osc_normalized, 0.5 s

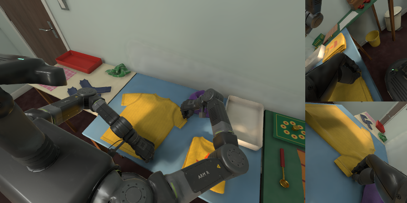R 555 -213 17, 0 0 -100, 0 100 0, 0, tips 15 40 125, 22 52 126, 2 48 124, -12 47 122, -28 49 110. L 232 -122 17, 0 0 -100, 0 100 0, 0, tips 15 -40 124, 22 -51 126, 5 -49 126, -13 -47 122, -28 -49 110. Base. Camera 33 -304 725, 57 34 -74, 46 -89 -5

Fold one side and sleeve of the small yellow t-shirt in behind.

[-0.002, -0.027, -0.005, 0.000, 0.000, 0.000, 0.83, -0.038, -0.334, 0.151, 0.017, 0.260, 0.089, -0.009, 0.198, 0.045, -0.006, 0.166, 0.012, -0.007, 0.136, 0.000, -0.002, -0.019, -0.008, 0.000, 0.000, 0.000, 0.81, -0.034, 0.322, 0.144, 0.015, -0.238, 0.070, -0.010, -0.185, 0.045, -0.006, -0.166, 0.012, -0.013, -0.141, 0.006, 0.000, 0.000, 0.000]
